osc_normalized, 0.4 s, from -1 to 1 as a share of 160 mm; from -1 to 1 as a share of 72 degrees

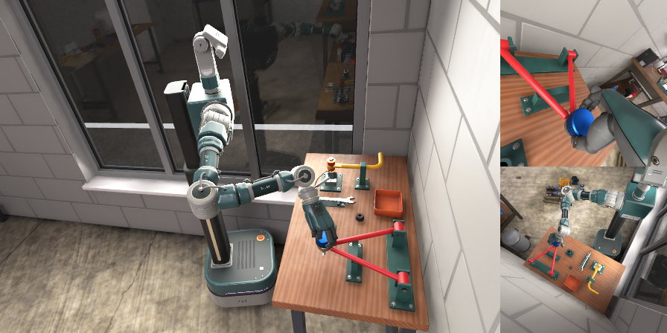R 407 -531 112, 0 0 -100, 37 -93 0, 51, tips 15 14 124, 24 79 126, 6 80 125, -10 43 56, -22 42 51. Base. Camera 288 -1335 1010, -8 81 -58, 99 0 -14

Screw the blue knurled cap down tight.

[-0.008, -0.014, 0.004, -0.006, -0.002, -0.380, 0.26, 0.003, 0.006, -0.001, -0.004, -0.006, 0.000, 0.000, 0.000, 0.000, 0.000, 0.000, 0.000, 0.000, 0.000, 0.000, 0.000, 0.000, 0.000]
